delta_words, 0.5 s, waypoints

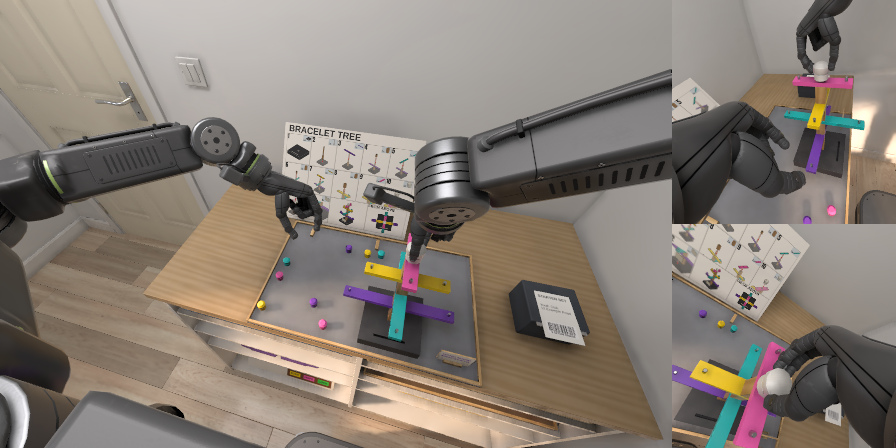R 136 366 280, -8 99 -15, 48 17 86, 25, tips 12 20 105, 20 57 105, 5 58 105, -9 35 47, -18 35 43. L -57 375 330, 22 87 -45, -91 1 -42, 17, tips 13 -19 105, 13 -61 106, 5 -36 62, -8 -34 56, -18 -33 50. Base. Camera 674, 0 74 67, 100 0 0

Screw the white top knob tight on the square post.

R left 1 ccw 24 open 6t500496500i500504500m500503500r500499500l500500500 L right 0t500500500i500500500m500500500r500500500l500500500 B500500500
